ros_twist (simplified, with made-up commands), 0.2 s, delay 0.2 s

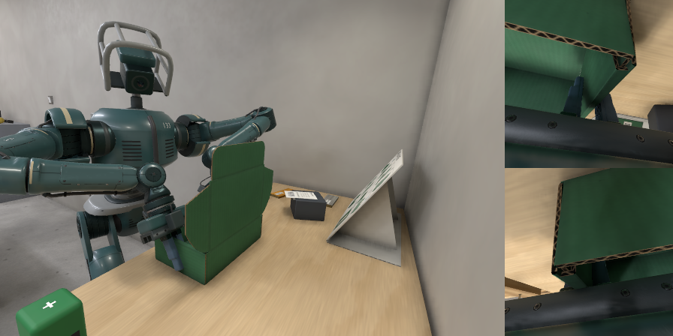R 482 -109 23, 50 8 -86, -19 98 -2, 9. L 443 124 48, 53 11 -84, -20 98 0, 17. Base. Camera 897 -363 360, -64 74 -22, 75 66 6

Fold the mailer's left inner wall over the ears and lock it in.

right_twist: {linear: {x: 0.000, y: 0.000, z: 0.000}, angular: {x: 0.00, y: 0.00, z: 0.00}}
right_gripper: {position: 0.000}
left_twist: {linear: {x: -0.002, y: 0.012, z: 0.006}, angular: {x: -0.23, y: -0.07, z: 0.00}}
left_gripper: {position: 0.006}
cmd_vel: {linear: {x: 0.000, y: 0.000}, angular: {z: 0.00}}
